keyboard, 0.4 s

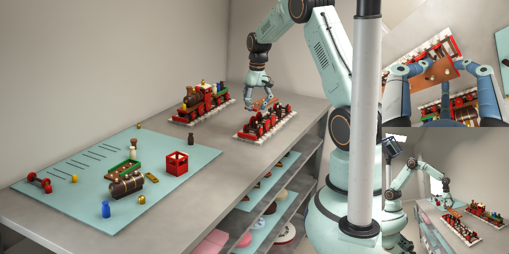R 251 542 1507, -1 100 0, -100 -1 4, 50, tips 0 -35 146, 24 14 145, -32 18 146. Base. Camera 683, 0 39 92, 100 -1 0

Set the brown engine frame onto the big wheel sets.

> d1 f40 x15
